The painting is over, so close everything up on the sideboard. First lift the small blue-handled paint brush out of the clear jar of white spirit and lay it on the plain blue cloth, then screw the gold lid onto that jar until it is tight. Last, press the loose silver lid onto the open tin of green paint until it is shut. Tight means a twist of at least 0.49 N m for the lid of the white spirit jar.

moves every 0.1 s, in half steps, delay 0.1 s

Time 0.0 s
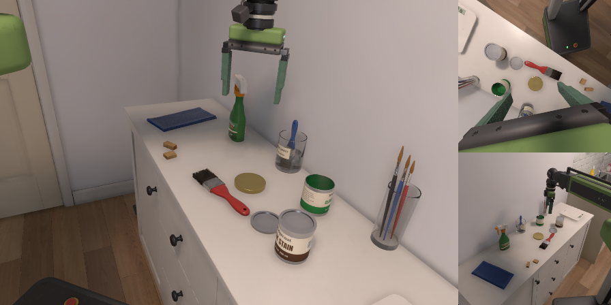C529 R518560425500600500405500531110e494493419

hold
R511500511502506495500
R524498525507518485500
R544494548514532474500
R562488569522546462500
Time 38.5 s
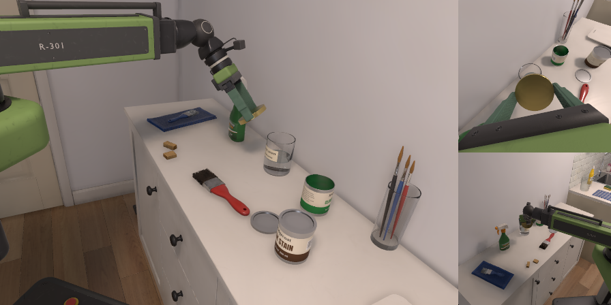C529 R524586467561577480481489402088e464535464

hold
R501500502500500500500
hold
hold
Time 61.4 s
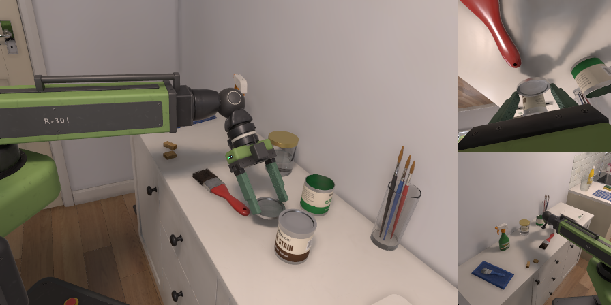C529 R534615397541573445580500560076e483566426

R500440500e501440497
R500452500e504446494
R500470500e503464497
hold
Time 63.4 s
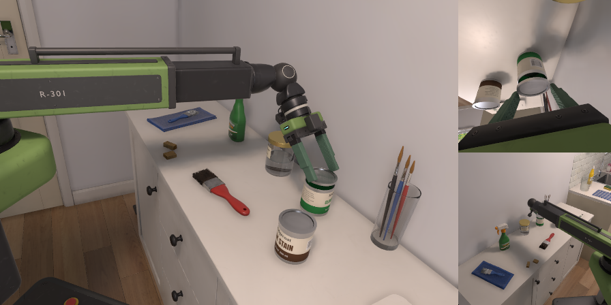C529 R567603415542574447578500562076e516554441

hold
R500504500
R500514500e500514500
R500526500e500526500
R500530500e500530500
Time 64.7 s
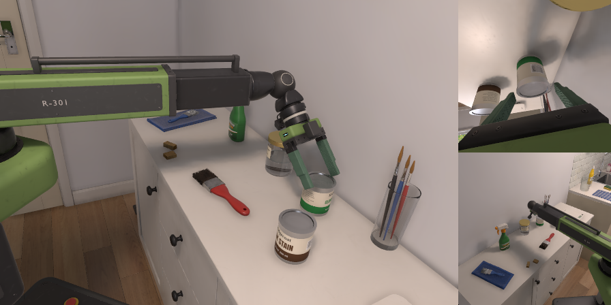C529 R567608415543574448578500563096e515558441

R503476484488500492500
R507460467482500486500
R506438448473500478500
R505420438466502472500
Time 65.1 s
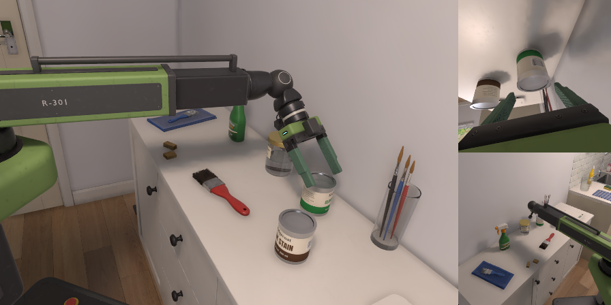C529 R568604412546568443578500563096e514558441

R496406433461500470500
R484400434460500468500
R463402435463500471500
R445410439467500474500
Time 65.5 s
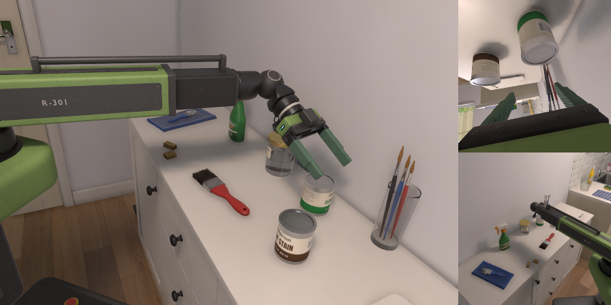C529 R567590401555547431578500563096e508558439

R433434448476500481500
R432460461
R450482476
hold
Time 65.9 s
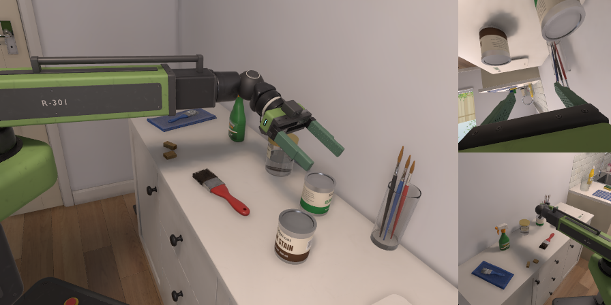C529 R557580393560533427578500563096e495558434

hold
hold
hold
hold
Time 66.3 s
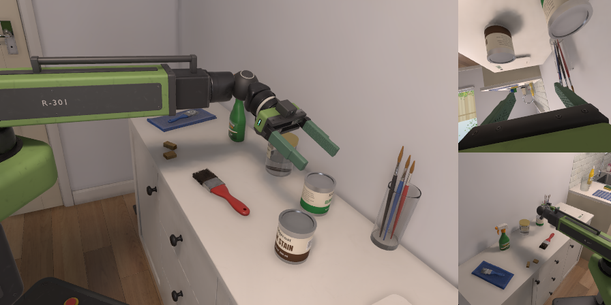C529 R555580392560532426578500563096e491558433

hold
hold
hold
hold
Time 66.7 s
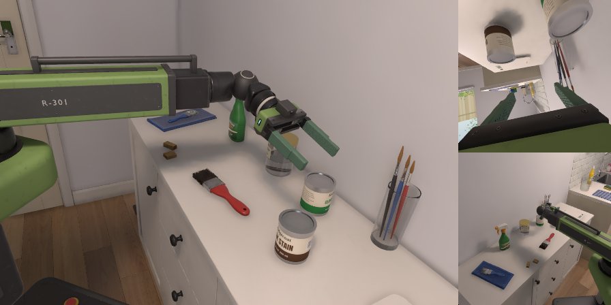C529 R555580392560532426578500563096e491558433

hold
hold
hold
hold
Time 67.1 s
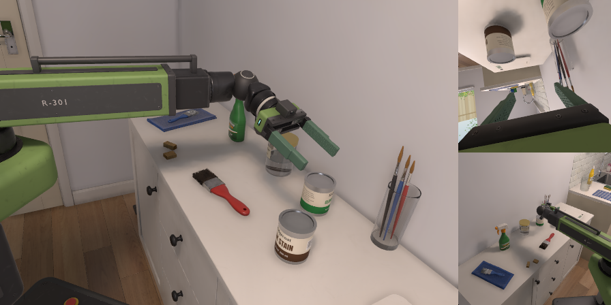C529 R555580392560532426578500563096e491558433

done
